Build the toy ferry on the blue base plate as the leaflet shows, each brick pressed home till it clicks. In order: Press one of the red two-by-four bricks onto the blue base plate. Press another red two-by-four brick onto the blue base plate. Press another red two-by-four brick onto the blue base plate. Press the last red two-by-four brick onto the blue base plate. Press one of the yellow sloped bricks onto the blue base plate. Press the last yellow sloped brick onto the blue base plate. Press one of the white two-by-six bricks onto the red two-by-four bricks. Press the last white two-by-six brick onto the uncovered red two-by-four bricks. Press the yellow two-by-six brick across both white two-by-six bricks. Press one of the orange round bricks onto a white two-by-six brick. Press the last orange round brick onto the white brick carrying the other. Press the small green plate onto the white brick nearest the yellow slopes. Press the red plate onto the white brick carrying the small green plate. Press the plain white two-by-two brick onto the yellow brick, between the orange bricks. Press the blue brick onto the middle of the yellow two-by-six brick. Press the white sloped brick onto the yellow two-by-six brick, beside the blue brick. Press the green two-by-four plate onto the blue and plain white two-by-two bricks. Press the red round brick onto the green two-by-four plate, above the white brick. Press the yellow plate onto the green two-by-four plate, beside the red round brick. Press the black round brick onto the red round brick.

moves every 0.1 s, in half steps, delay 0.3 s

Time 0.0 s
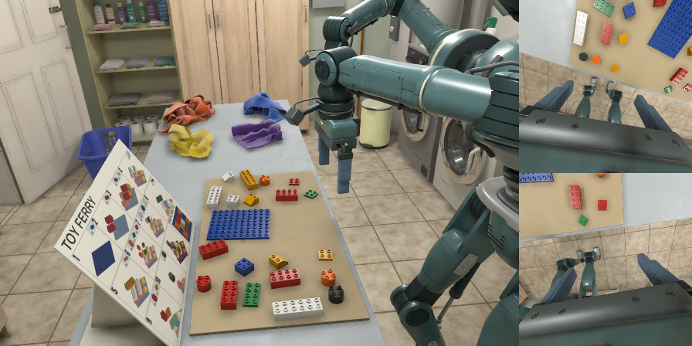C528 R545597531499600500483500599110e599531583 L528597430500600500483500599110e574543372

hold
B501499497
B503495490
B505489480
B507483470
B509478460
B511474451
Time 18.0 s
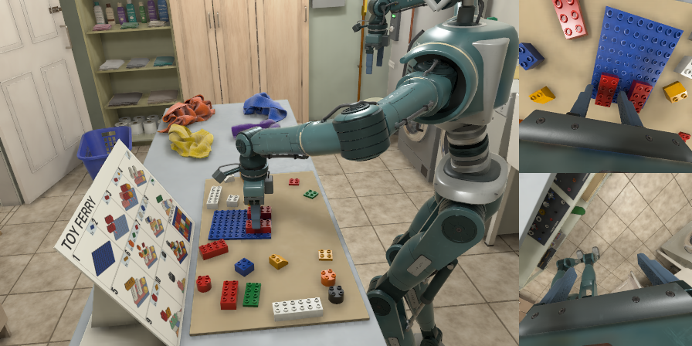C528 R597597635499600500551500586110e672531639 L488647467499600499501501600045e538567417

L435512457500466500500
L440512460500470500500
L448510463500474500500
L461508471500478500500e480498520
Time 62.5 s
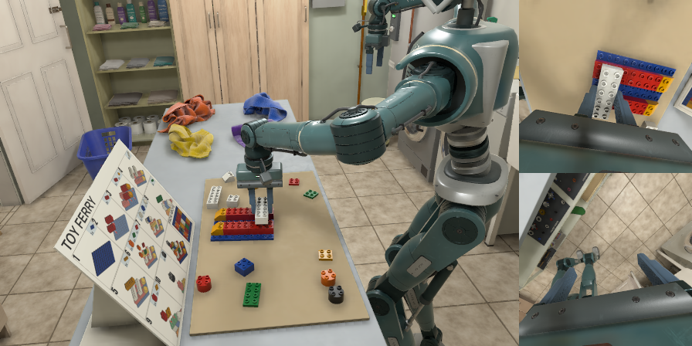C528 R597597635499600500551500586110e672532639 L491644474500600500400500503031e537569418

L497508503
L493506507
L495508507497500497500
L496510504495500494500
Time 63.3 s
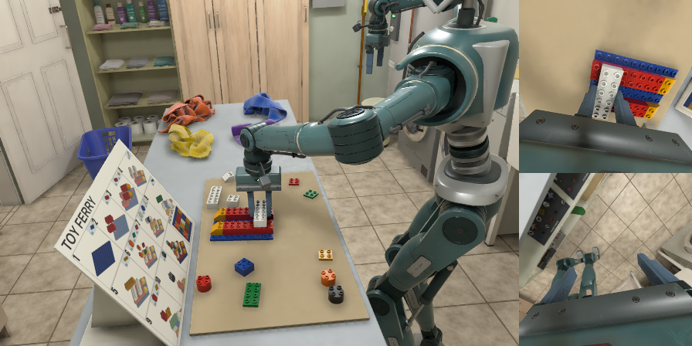C528 R598597635499600500551500586110e672532639 L490646474499600500400499503031e536570419

L500516500
L500504500
L499500501
hold
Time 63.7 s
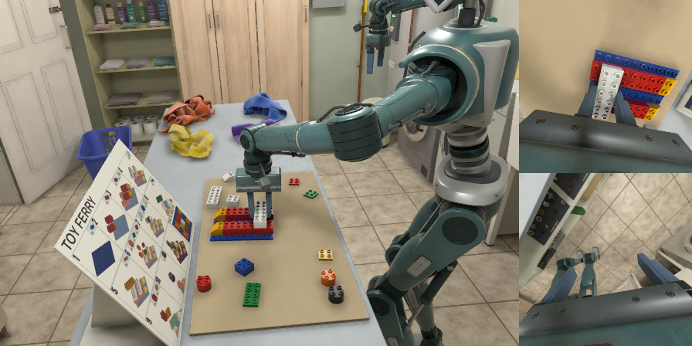C528 R598597635499600500551500586110e672532639 L490647474499600499400499503031e535569420

hold
hold
L501500501500502500514
hold
hold
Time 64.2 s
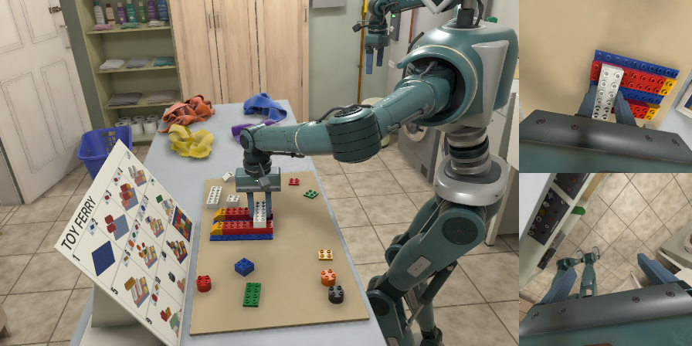C528 R597597635499600500551500586110e672532639 L490647474499600499400499502031e535569420

hold
hold
hold
hold
hold
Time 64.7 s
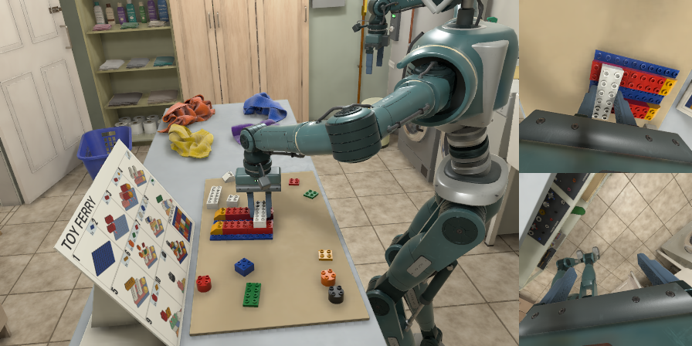C528 R597597635499600500551500586110e672532639 L490647474499600499400499503031e535569420

L499496499
L497478500
L491458508
L470458532
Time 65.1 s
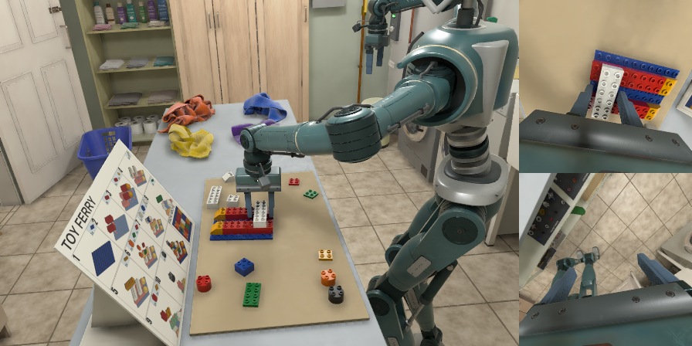C528 R597597635499600500551500586110e672532639 L490647474499600499400499503045e535569420

L446472556
L429496571
L425514575e434498585
L423522576e442500594
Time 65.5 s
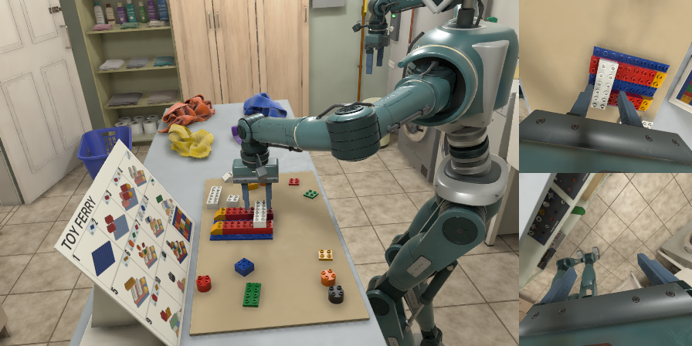C528 R597597635499600500551500586110e672532639 L487641477499600500400499503045e534568421

L423520576
L428522572
L434520564501500501500
L447516552
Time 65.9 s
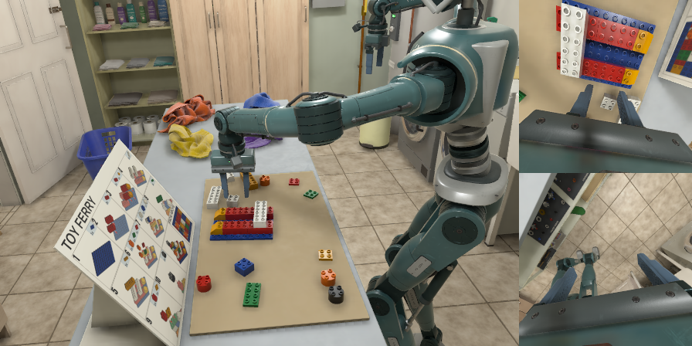C528 R597597635499600500551500586110e672532639 L472642492500600499400500503045e520568439

L461512537
L479506519
hold
hold
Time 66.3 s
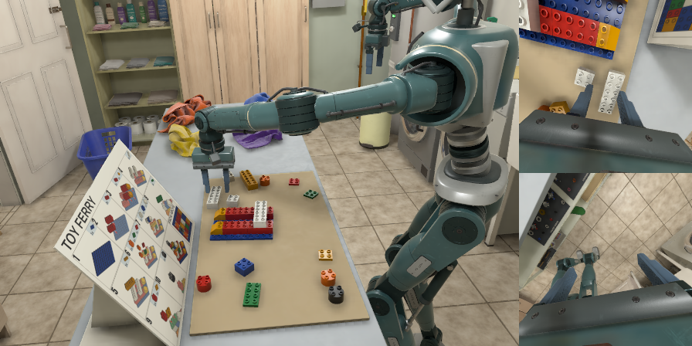C528 R597597635499600500551500586110e672532639 L458646506500600500400500503045e513572459

hold
hold
hold
hold
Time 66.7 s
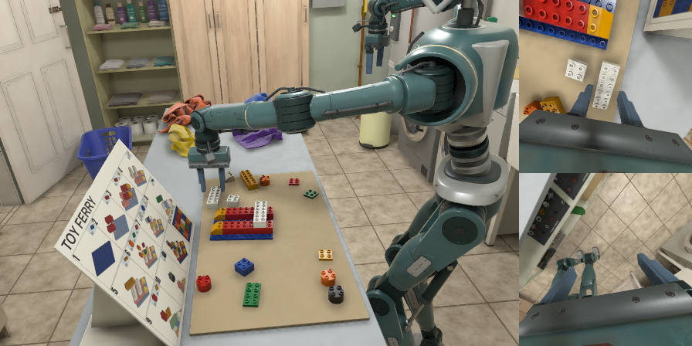C528 R597597635499600500551500586110e672532639 L456647508500600500400500503045e512573463

L499500499
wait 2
L500500500
hold
L500504500501502499500
L503514500
L503524500500502500500
L503530500
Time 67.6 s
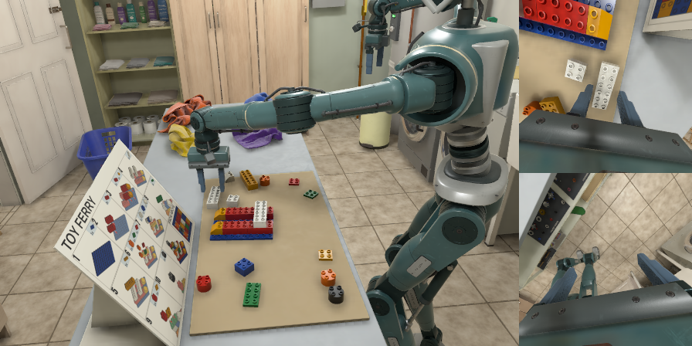C528 R597597635499600500551500586110e672532639 L455647508500600500400500503045e512573463

L501526501
L500518500
L500508500
L500504500
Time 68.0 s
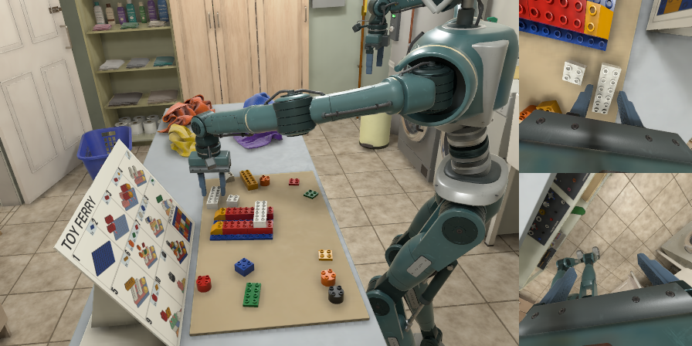C528 R597597635499600500551500586110e672532639 L456650508500600500400500504045e512575464

hold
hold
L500500500500500500476
hold
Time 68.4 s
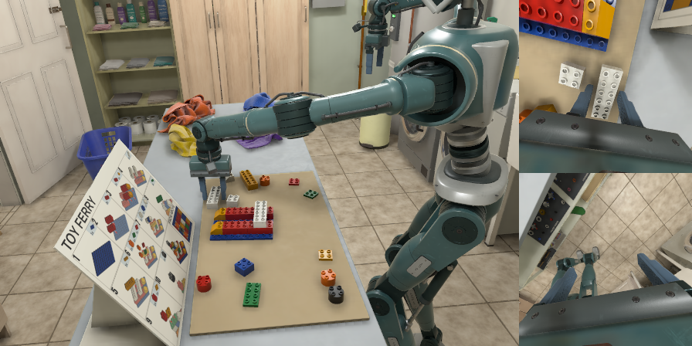C528 R597597635499600500551500586110e672532639 L456654508500600500400500505045e512576464

hold
hold
hold
hold
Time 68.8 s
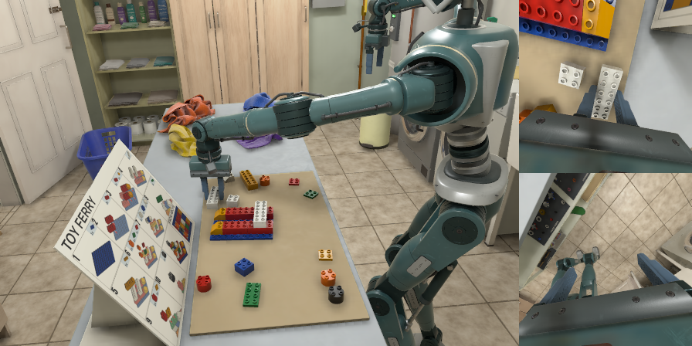C528 R597597635499600500551500586110e672532639 L456654508500600500400500505032e512576464

L501486499
L502464496
L511448477
L529446448
L543456422499498499500
L551472407
